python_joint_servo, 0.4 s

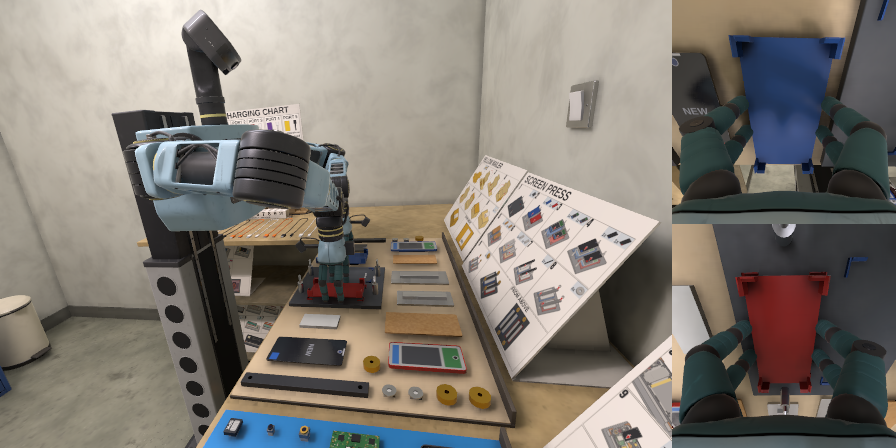R joints 91 27 -114 120 79 -69 5, 331 -50 33, 0 0 -100, 0 100 0, 64, tips 19 -40 131, 19 40 131, -19 40 131, -19 -40 131. L joints 71 56 -98 134 -115 81 -10, 312 158 26, 0 0 -100, -1 -100 0, 73, tips 19 46 131, 19 -44 131, -19 -44 131, -19 45 131. Torso joints 662. Base. Camera 494 -720 410, -21 93 -29, 98 19 -9
right.servo_j([1.594, 0.468, -1.982, 2.101, 1.374, -1.212, 0.095])
right.gripper.move(0.064)
right.move_thumb(0.019, -0.040, 0.131)
right.move_index(0.019, 0.040, 0.131)
right.move_middle(-0.019, 0.040, 0.131)
right.move_ring(-0.019, -0.040, 0.131)
left.servo_j([1.241, 0.981, -1.714, 2.340, -2.001, 1.405, -0.168])
left.gripper.move(0.073)
left.move_thumb(0.019, 0.046, 0.131)
left.move_index(0.019, -0.044, 0.131)
left.move_middle(-0.019, -0.044, 0.131)
left.move_ring(-0.019, 0.045, 0.131)
torso.move(0.662)
base.move(0.000, 0.000, 0.000)

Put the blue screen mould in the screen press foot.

right.servo_j([1.594, 0.468, -1.983, 2.101, 1.373, -1.212, 0.095])
right.gripper.move(0.048)
right.move_thumb(0.019, -0.032, 0.130)
right.move_index(0.019, 0.028, 0.130)
right.move_middle(-0.019, 0.027, 0.130)
right.move_ring(-0.019, -0.027, 0.130)
left.servo_j([1.285, 0.995, -1.666, 2.380, -1.925, 1.456, -0.163])
left.gripper.move(0.058)
left.move_thumb(0.019, 0.041, 0.131)
left.move_index(0.019, -0.035, 0.131)
left.move_middle(-0.019, -0.036, 0.131)
left.move_ring(-0.019, 0.036, 0.131)
